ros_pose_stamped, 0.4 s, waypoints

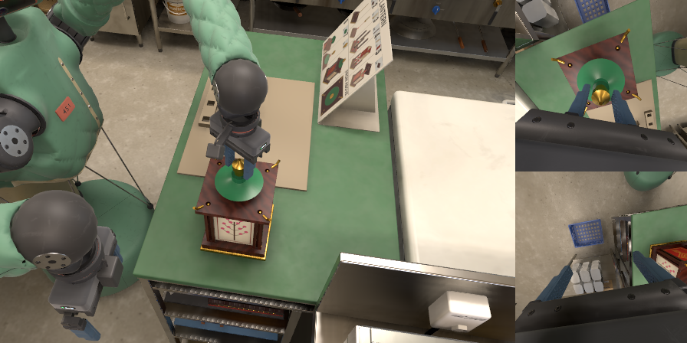R 491 -628 277, 0 0 -100, 0 100 0, 110. L 672 -337 254, 0 0 -100, -80 60 0, 40. Base. Camera 718 -836 896, -1 61 -80, 100 7 4
right_pose: {position: {x: 0.4907, y: -0.6277, z: 0.2768}, orientation: {x: 0.000, y: -1.000, z: -0.001, w: 0.001}}
right_gripper: {position: 0.1100}
left_pose: {position: {x: 0.6723, y: -0.3375, z: 0.2543}, orientation: {x: 0.450, y: -0.893, z: 0.000, w: 0.001}}
left_gripper: {position: 0.0398}
base: {forward: 0.0000, left: 0.0000, turn_left: 0.000}

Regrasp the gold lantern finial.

right_pose: {position: {x: 0.4920, y: -0.6271, z: 0.2765}, orientation: {x: 0.000, y: -1.000, z: -0.001, w: 0.001}}
left_pose: {position: {x: 0.6733, y: -0.3371, z: 0.2532}, orientation: {x: 0.453, y: -0.892, z: -0.001, w: 0.002}}
left_gripper: {position: 0.0041}
